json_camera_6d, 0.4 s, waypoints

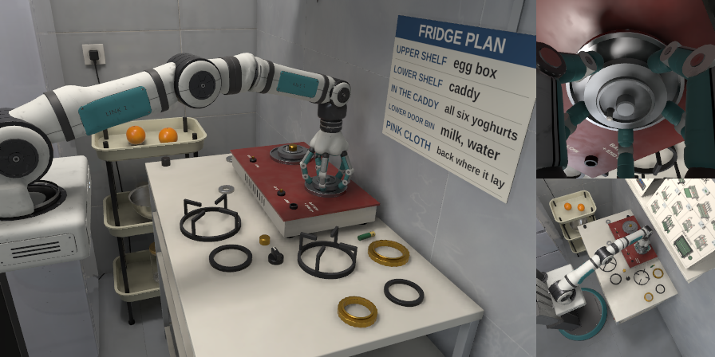R 166 3 1254, -2 91 42, 31 41 -86, 77, tips 0 -46 146, 43 -14 146, 27 38 146, -28 39 146, -45 -14 146. Base. Camera 626, 2 -91 -42
{"arm": {"position": [0.166, 0.003, 1.254], "rotation": [0.950, -0.114, 0.290, 0.311, 0.405, -0.860], "gripper": 0.077, "thumb": [0.000, -0.046, 0.146], "index": [0.043, -0.014, 0.146], "middle": [0.027, 0.038, 0.146], "ring": [-0.028, 0.039, 0.146], "little": [-0.045, -0.014, 0.146]}, "base": [0.000, 0.000, 0.000]}

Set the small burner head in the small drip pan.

{"arm": {"position": [0.162, -0.013, 1.244], "rotation": [0.947, -0.120, 0.299, 0.322, 0.405, -0.856], "gripper": 0.090, "thumb": [0.000, -0.053, 0.146], "index": [0.051, -0.016, 0.146], "middle": [0.031, 0.043, 0.146], "ring": [-0.032, 0.044, 0.146], "little": [-0.051, -0.016, 0.146]}, "base": [0.000, 0.000, 0.000]}
